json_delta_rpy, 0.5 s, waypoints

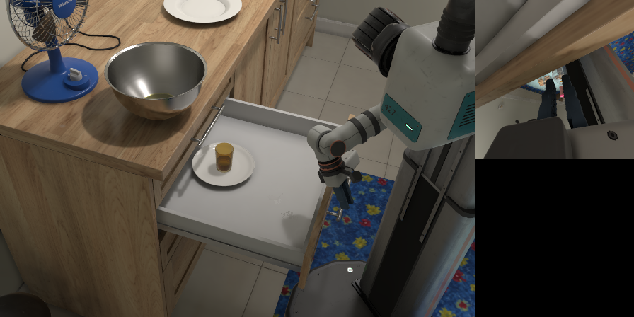R 77 -132 716, -23 44 -87, -88 -47 0, 14. Camera 793 593 1795, -33 -64 -69, -90 43 4

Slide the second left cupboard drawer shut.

{"arm": {"position": {"x": 19.7, "y": -20.1, "z": 0.0}, "rotation": {"roll": -0.6, "pitch": -0.2, "yaw": 0.0}}}
